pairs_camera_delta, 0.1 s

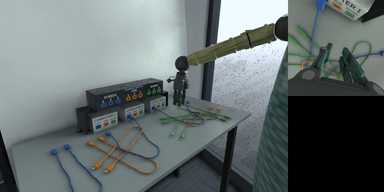R 212 35 1055, -2 94 34, 63 -25 73, 32. Camera 430, -2 -95 -30

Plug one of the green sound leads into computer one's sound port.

position x=-18 y=+10 z=-31 rotation rx=-0.3 ry=-13.8 rz=-4.3
